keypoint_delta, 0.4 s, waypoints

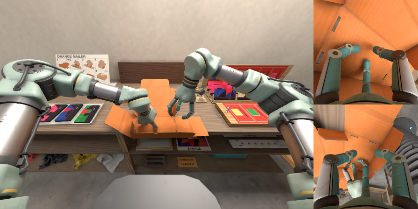R 103 340 378, -18 98 -1, -18 -4 -98, 49, tips 0 -32 147, 28 16 147, -28 16 147. L -32 433 399, 15 92 36, 37 -40 84, 37, tips 0 28 146, 25 -9 145, -23 -10 145. Base. Head 0 37. Camera 453, 0 61 79, 100 0 0

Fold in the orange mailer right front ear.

R574513435438480508394454539t500500500i500500500m500500500 L501509501502498506496504493t500500500i499490503m496489504 B500500500 E500500
